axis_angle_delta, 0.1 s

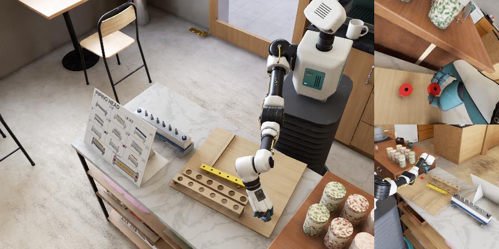R 690 20 867, 1 0 -100, 51 86 1, 25, tips 15 26 124, 24 65 126, 7 65 125, -10 40 60, -21 39 55. Base. Camera 1431 194 2160, -57 -38 -73, -50 86 -6

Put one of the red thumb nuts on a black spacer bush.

position: -0.1 0.0 0.3; rotation: -0.15 0.99 0.07 0.2; gripper: 1.0; thumb: 0.1 0.9 -0.2; index: -0.1 -0.6 -0.1; middle: 0.0 -0.4 -0.1; ring: 0.0 0.1 -0.2; little: 0.0 0.1 -0.2
base: 0.0 0.0 0.0
